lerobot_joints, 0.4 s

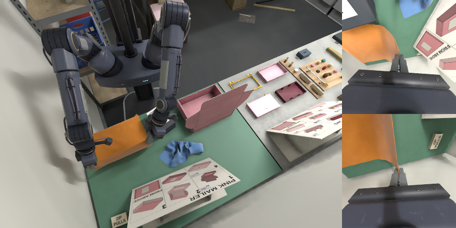R joints -23 52 -32 76 -11 39 -92, 646 -220 970, 33 -18 -93, 93 24 29, 2. L joints -16 44 -11 94 41 23 69, 582 35 969, 36 -50 -79, 93 24 28, 2. Torso joints 562. Base. Camera 857 116 1754, -45 6 -89, 19 98 -3
{"right_j1.pos": -23.1, "right_j2.pos": 52.1, "right_j3.pos": -32.0, "right_j4.pos": 75.6, "right_j5.pos": -11.0, "right_j6.pos": 38.9, "right_j7.pos": -92.2, "right_grip.pos": 2, "left_j1.pos": -15.7, "left_j2.pos": 44.4, "left_j3.pos": -10.7, "left_j4.pos": 94.2, "left_j5.pos": 41.2, "left_j6.pos": 23.4, "left_j7.pos": 69.5, "left_grip.pos": 2, "t1.pos": 562.4, "forward.pos": 0.0, "left.pos": 0.0, "turn_left.pos": 0.0}

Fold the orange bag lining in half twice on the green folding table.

{"right_j1.pos": -18.6, "right_j2.pos": 60.3, "right_j3.pos": -28.8, "right_j4.pos": 57.8, "right_j5.pos": -9.5, "right_j6.pos": 49.9, "right_j7.pos": -93.7, "right_grip.pos": 3, "left_j1.pos": -14.8, "left_j2.pos": 50.5, "left_j3.pos": -14.5, "left_j4.pos": 81.2, "left_j5.pos": 38.9, "left_j6.pos": 33.1, "left_j7.pos": 74.4, "left_grip.pos": 4, "t1.pos": 562.4, "forward.pos": 0.0, "left.pos": 0.0, "turn_left.pos": 0.0}
